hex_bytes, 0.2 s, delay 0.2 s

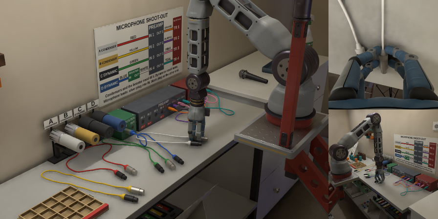R 135 849 1610, 1 100 -1, 28 0 96, 6, tips 19 -11 147, 18 11 147, -18 18 146, -18 -17 147. Base. Camera 866, 0 41 91, 100 0 0

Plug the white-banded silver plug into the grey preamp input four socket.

800800800800800800FFF8008B17908006FB7688006F178780091A772800800800
